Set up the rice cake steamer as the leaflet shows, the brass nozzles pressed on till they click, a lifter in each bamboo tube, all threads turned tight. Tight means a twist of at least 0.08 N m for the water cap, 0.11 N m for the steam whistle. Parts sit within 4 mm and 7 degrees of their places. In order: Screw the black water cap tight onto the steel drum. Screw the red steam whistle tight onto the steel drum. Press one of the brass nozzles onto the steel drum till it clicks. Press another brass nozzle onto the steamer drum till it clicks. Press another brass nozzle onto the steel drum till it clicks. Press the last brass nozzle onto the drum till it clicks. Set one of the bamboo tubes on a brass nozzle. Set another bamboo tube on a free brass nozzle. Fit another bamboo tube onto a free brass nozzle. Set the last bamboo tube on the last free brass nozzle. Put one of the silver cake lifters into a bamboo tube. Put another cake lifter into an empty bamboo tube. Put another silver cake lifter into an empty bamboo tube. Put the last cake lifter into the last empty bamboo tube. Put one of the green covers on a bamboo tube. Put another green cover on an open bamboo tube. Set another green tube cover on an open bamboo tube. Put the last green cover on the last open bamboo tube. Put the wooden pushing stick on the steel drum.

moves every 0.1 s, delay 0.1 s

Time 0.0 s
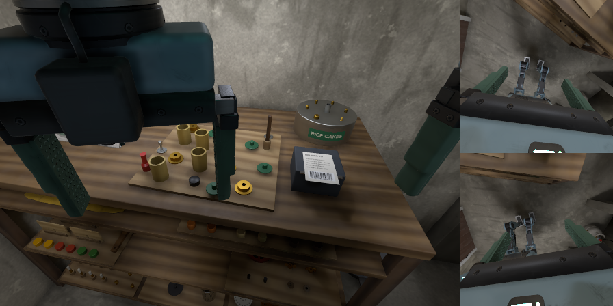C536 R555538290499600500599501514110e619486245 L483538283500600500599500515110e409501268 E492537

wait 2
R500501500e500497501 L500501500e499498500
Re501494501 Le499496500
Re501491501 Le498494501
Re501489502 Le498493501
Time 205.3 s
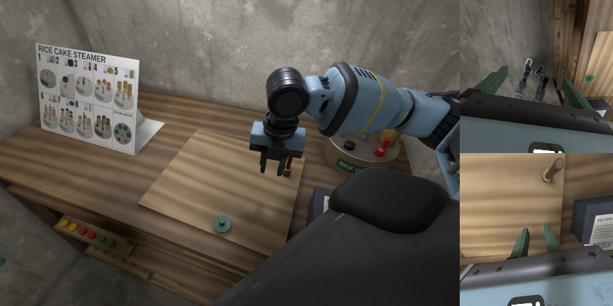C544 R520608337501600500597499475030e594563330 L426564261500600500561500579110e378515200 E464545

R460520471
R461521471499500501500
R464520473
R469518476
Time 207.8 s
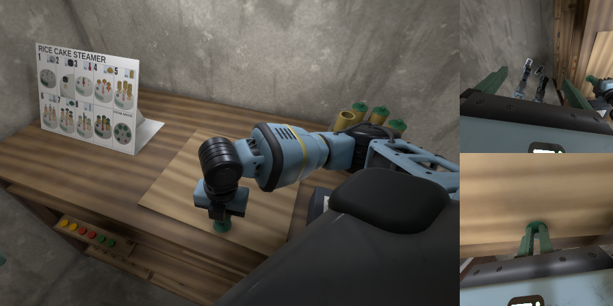C544 R494628318501600500597499476012e570579332 L426564261500600500561500579110e378515200 E464545

R520466514
R528466520
R534469526
R537472528500500500500
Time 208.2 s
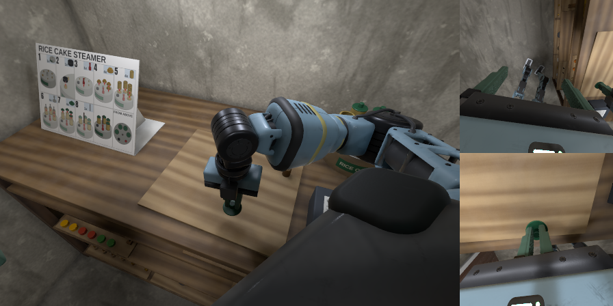C544 R502614324501600500597499476012e578571334 L426564261500600500561500579110e378515200 E464545

R538475528
R539478529
R540480530
R540482530
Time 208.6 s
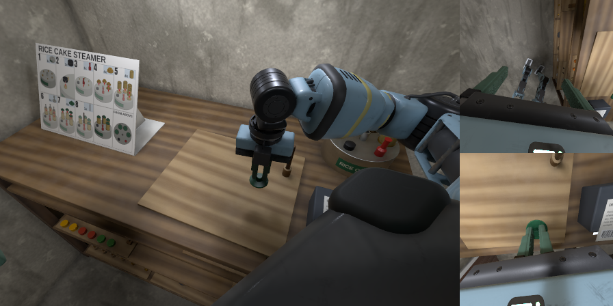C544 R519603336500600500597500476012e594561330 L426564261500600500561500579110e378515200 E464545

R540484531
R541485531
R541486531
R542488531
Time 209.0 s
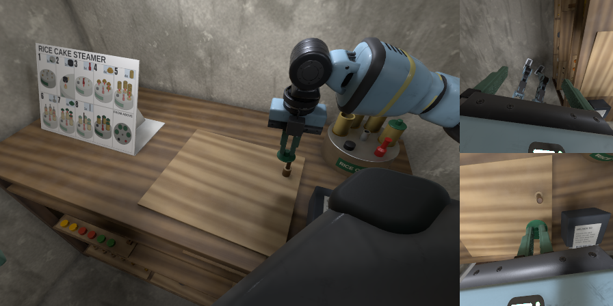C544 R536596349500600499597500476012e608552323 L426564261500600500561500579110e378515200 E464545

R542490532
R542491532
R542492532
R542494532
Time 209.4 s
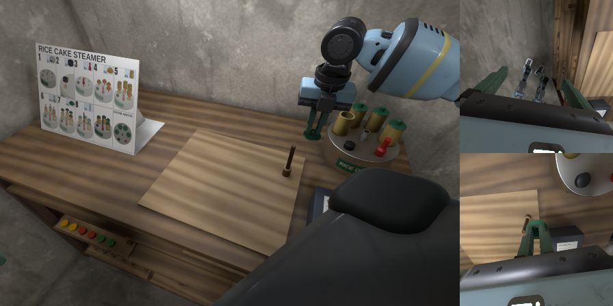C544 R557591365500600499597500475012e616546316 L426564261500600500561500579110e378515200 E464545

R542497532
R542499532
R540501530
R535503526
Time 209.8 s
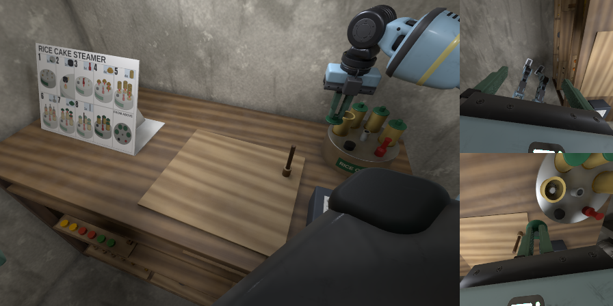C544 R573590377500600499597500475012e617545315 L426564261500600500561500579110e378515200 E464545

R526504520
R517503514
R510502508
hold
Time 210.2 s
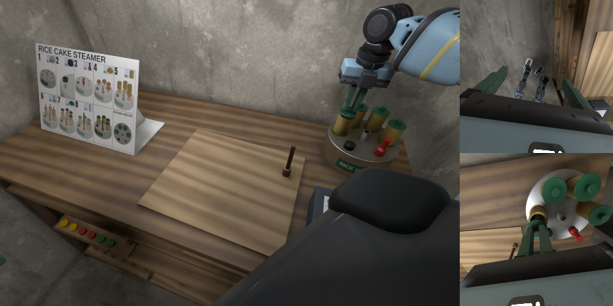C544 R585591386500600499597500475012e616546316 L426564261500600500561500579110e378515200 E464545

hold
R500500500
hold
R500500501
R500501503
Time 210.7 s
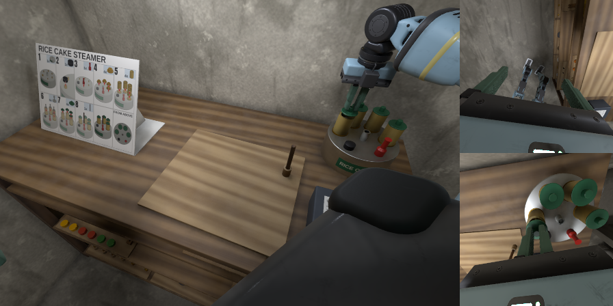C544 R586591387500600500597499475012e616546317 L426564261500600500561500579110e378515200 E464545

R501502503
R501502502
R501503501
R500506501
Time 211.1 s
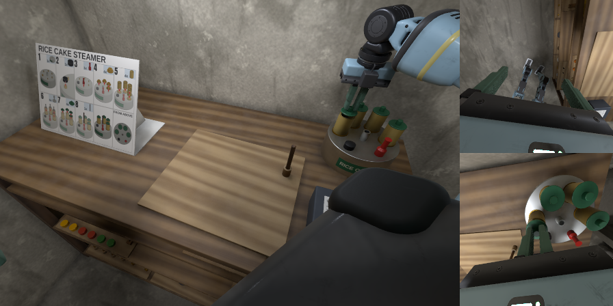C544 R586592388500600500597500475012e615547317 L426564261500600500561500579110e378515200 E464545

R500507501
R500506500
R500504500
hold
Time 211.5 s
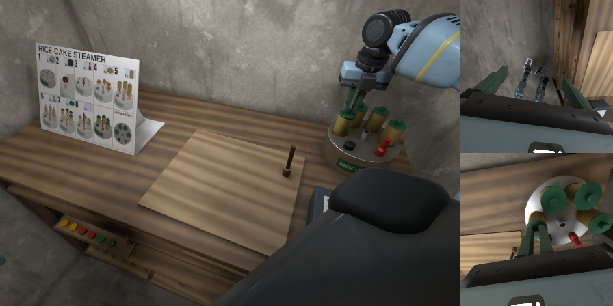C544 R586594388500600500597500475012e615547317 L426564261500600500561500579110e378515200 E464545

hold
R500501500500501500512
hold
hold
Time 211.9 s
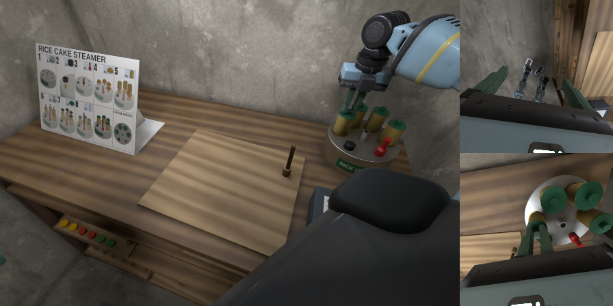C544 R586595388500600500597499475024e615547317 L426564261500600500561500579110e378515200 E464545

hold
R500495500
R500489500
R497484498
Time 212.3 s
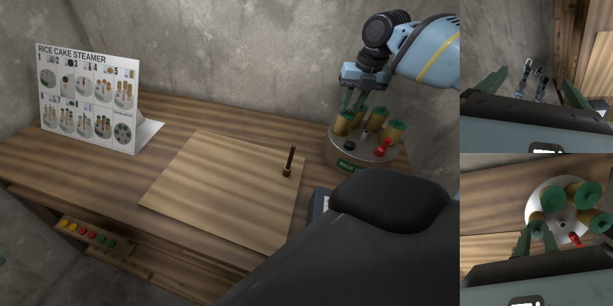C544 R586593388500600500597500475024e615547317 L426564261500600500561500579110e378515200 E464545

R493481495
R485484489500499500504
R475490483
R467498478
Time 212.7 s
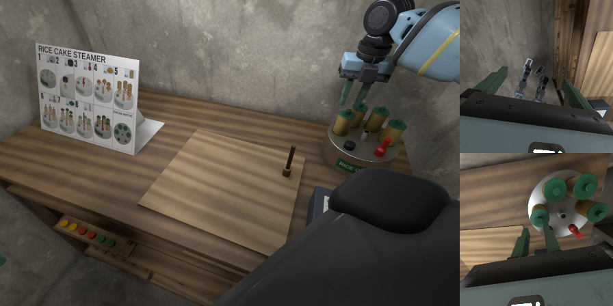C544 R581587385500600500597500475028e615546317 L426564261500600500561500579110e378515200 E464545

R461505475
R458510473e500499502
R458513473
R459515473
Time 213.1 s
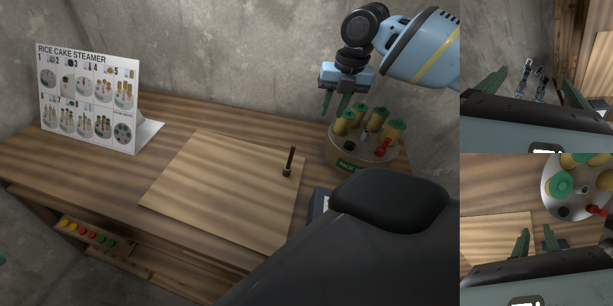C544 R562590373501600500597499475028e615546317 L426564261500600500561500579110e378515200 E464545

R460518473
R463517476
R468515479
R475512484
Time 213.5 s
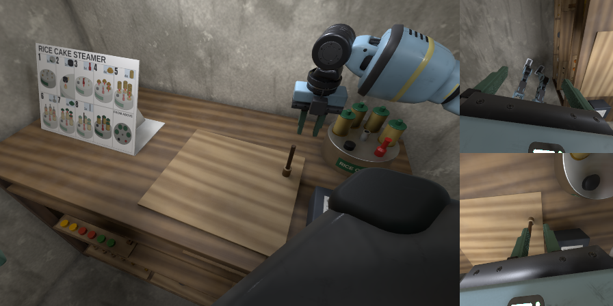C544 R548596363501600500597499475028e612549320 L426564261500600500561500579110e378515200 E464545

R484509489
R491505494
hold
R499500500
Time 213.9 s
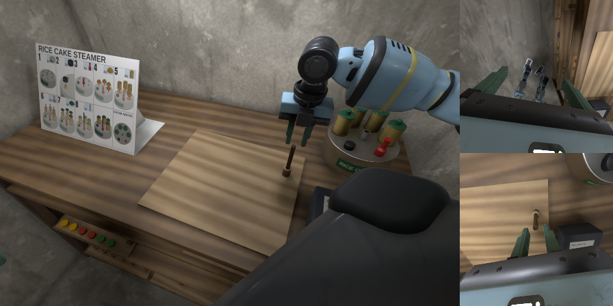C544 R542599359501600500597499475028e609552322 L426564261500600500561500579110e378515200 E464545

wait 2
R500507501
R499515501
R499525501
R500531500
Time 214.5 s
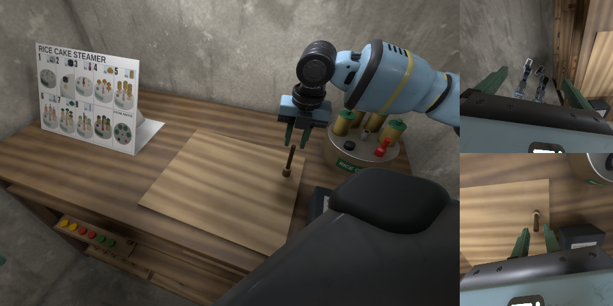C544 R541602359501600500597499475028e609552322 L426564261500600500561500579110e378515200 E464545

R500534500
R500532500
R500524500
R500515500
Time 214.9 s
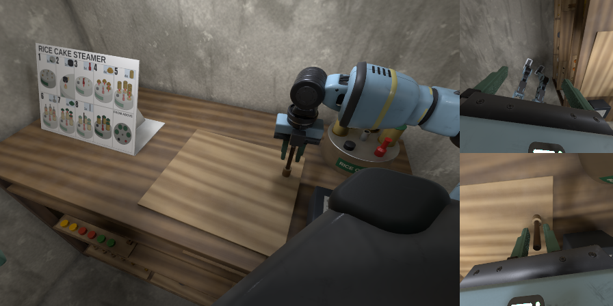C544 R542618359501600500597499475028e609556322 L426564261500600500561500579110e378515200 E464545

R500508500
R500503500
hold
R500499500500499500480
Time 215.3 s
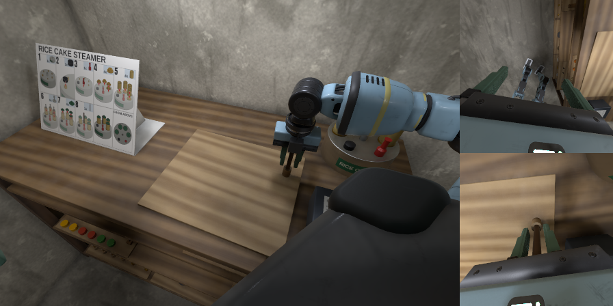C544 R542621359501600500597499475028e608557322 L426564261500600500561500579110e378515200 E464545

hold
R500500500500500500500
hold
R500499500
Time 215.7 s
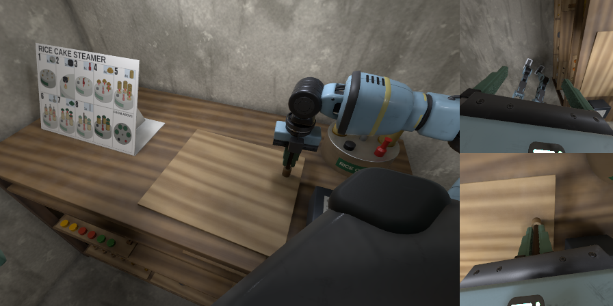C544 R542620359501600500597499476011e608557322 L426564261500600500561500579110e378515200 E464545

R500492500500500500497
R500484500500500500497
R500475500500500500497
R503469501
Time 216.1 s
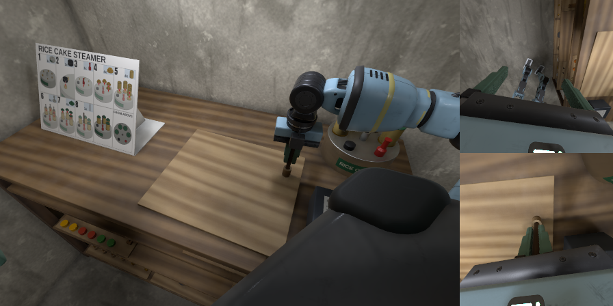C544 R541614359501600500597499476011e609555322 L426564261500600500561500579110e378515200 E464545

R512468504
R522470507
R533473510
R542477513
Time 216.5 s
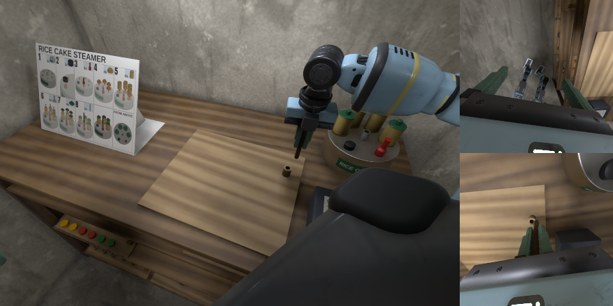C544 R548602361500600500597500476011e612551320 L426564261500600500561500579110e378515200 E464545

R547481515
R549484516
R549487516
R550489516
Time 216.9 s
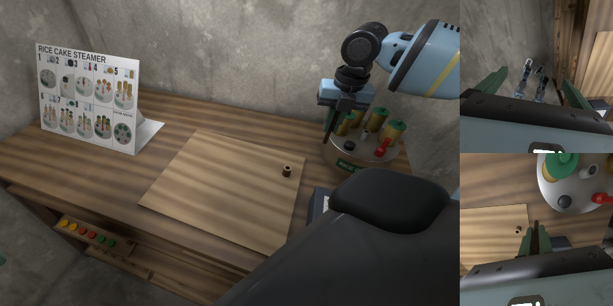C544 R568594368500600500597500476011e620543312 L426564261500600500561500579110e378515200 E464545

R550491516500501500500e510492487
R549494516
R544497514
R537499512
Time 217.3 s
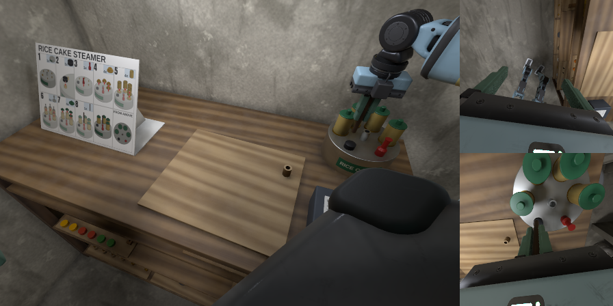C544 R590591375500600500597500475011e624538306 L426564261500600500561500579110e378515200 E464545

R526500509
R517501506
R509501503
hold
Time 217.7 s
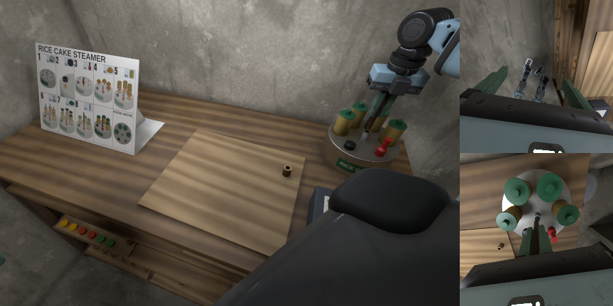C544 R600591378500600499597500475011e625537305 L426564261500600500561500579110e378515200 E464545

hold
hold
hold
R499504500
R500507500
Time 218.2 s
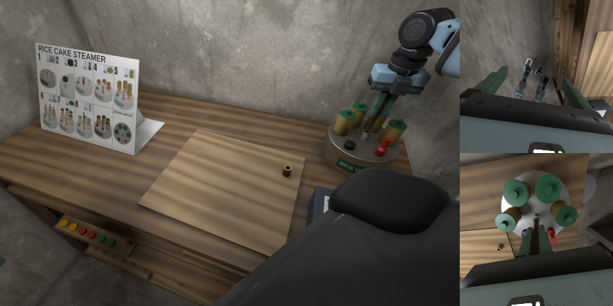C544 R600591378500600500597500475011e625537305 L426564261500600500561500579110e379515200 E464545

R500509500
R500509500
R500513500
R500517500
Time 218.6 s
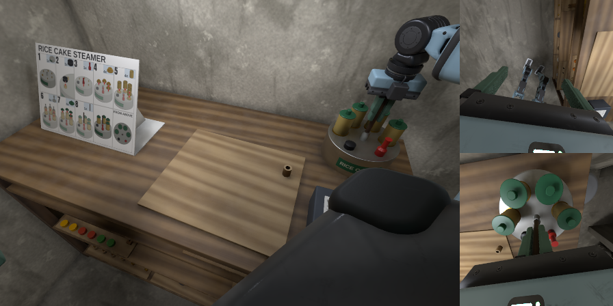C544 R600596378500600500597500475011e625537305 L426564261500600500561500579110e379515200 E464545

R500516500
R499512500
R499506500
R500502500
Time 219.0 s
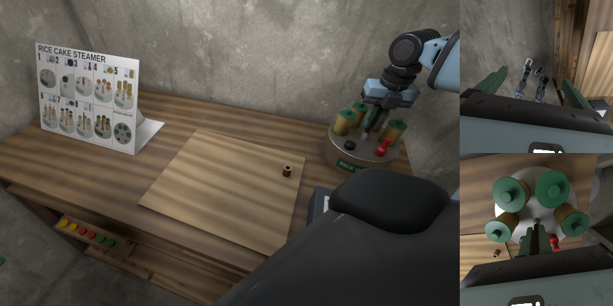C544 R600601378500600500597500475011e625537306 L426564261500600500561500579110e378515200 E464545

hold
hold
R500500500500500500511
hold
hold
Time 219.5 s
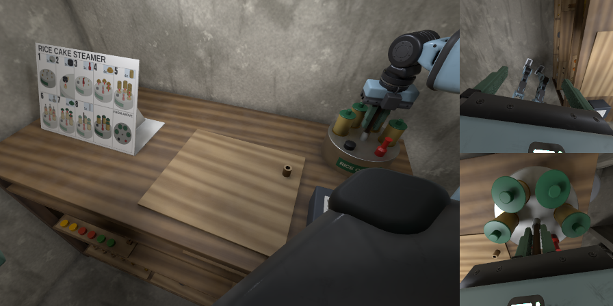C544 R600601378500600500597500475022e625537306 L426564261500600500561500579110e379515200 E464545

hold
R500496500
R500489500
R500480500
R500471500
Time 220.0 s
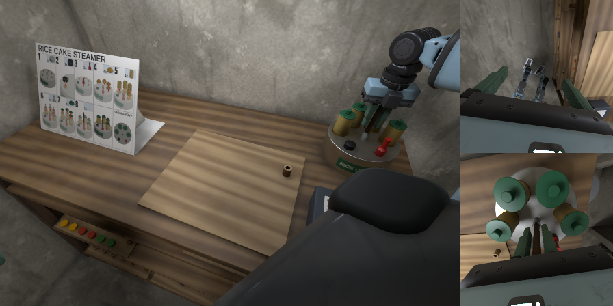C544 R600599378500600500597500475022e625537305 L426564261500600500561500579110e378515200 E464545

R501464500
R501461500
R498464498
R493471496
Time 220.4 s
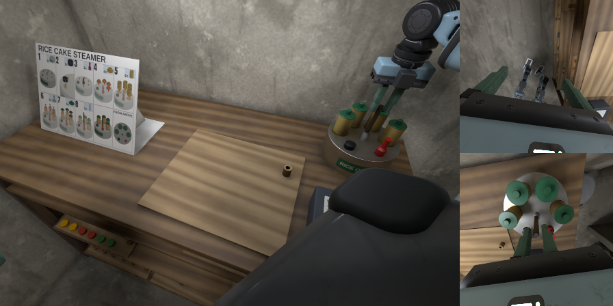C544 R600585378500600500597500475022e625536305 L426564261500600500561500579110e379515200 E464545

R484479491500500500512
R474485486
R466490481
R460496477
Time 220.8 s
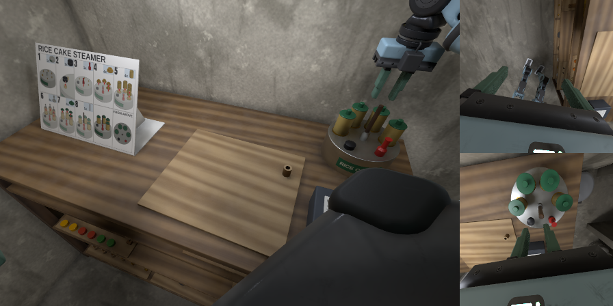C544 R592574373500600500597500475034e625536306 L426564261500600500561500579110e378515200 E464545

R457501476
R457505476
R460507478
R466507481
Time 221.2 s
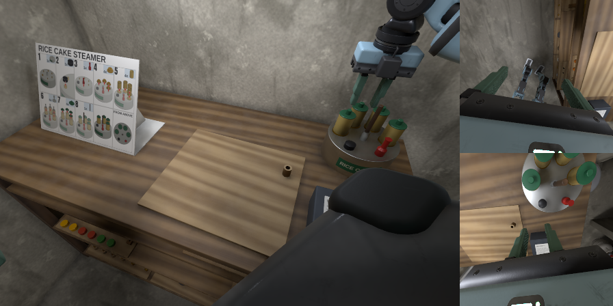C544 R574575363501600500597499475034e624537308 L426564261500600500561500579110e379515200 E464545

R474505485
R483504490
R491503494
hold
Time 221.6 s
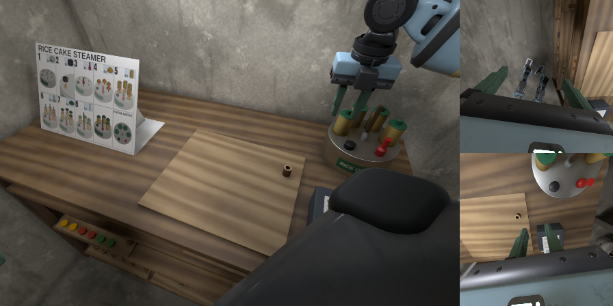C544 R564577357500600500597500475034e622539310 L426564261500600500561500579110e379515200 E464545

R499500500
hold
R500500500
hold
